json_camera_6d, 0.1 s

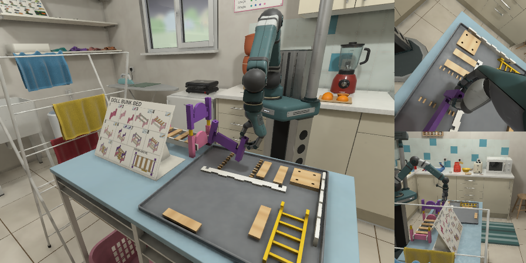R 186 35 786, -39 60 70, 60 74 -30, 19, tips 16 30 124, 22 63 125, 4 64 124. Base. Camera 462, -4 -93 -37
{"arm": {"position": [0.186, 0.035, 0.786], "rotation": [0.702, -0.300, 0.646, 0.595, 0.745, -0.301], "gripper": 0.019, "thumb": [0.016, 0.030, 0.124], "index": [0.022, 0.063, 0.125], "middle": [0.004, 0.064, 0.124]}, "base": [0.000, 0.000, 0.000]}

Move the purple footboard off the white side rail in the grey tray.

{"arm": {"position": [0.213, 0.026, 0.811], "rotation": [0.637, -0.330, 0.697, 0.644, 0.724, -0.246], "gripper": 0.004, "thumb": [0.018, 0.041, 0.121], "index": [0.021, 0.055, 0.123], "middle": [0.004, 0.062, 0.123]}, "base": [0.000, 0.000, 0.000]}
